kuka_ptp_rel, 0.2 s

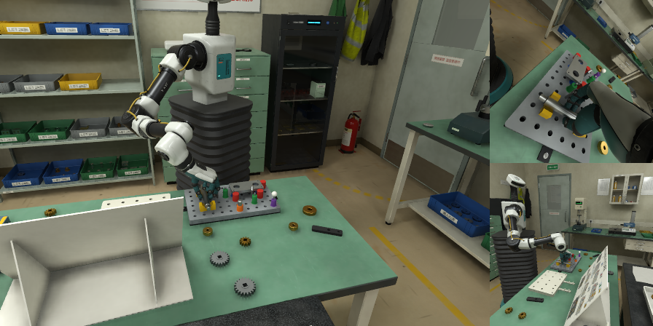R joints 10 51 94 82 -80 -57, 428 -401 49, 0 0 -100, 49 87 0, 17, tips 15 29 124, 24 61 126, 7 61 126, -10 43 56, -22 42 51. Torso joints 352. Base. Camera 1146 -947 624, -62 64 -45, 71 71 3

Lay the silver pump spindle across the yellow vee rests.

PTP_REL {A1 -0.11, A2 1.10, A3 0.91, A4 0.95, A5 0.07, A6 0.86}
GRIP(26.3)
SET_thumb({thumb_x -0.5, thumb_y -6.8, thumb_z -0.1})
SET_index({index_x 0.0, index_y 7.8, index_z -0.1})
SET_middle({middle_x -0.1, middle_y 7.7, middle_z -0.1})
SET_ring({ring_x 0.1, ring_y -0.6, ring_z 1.1})
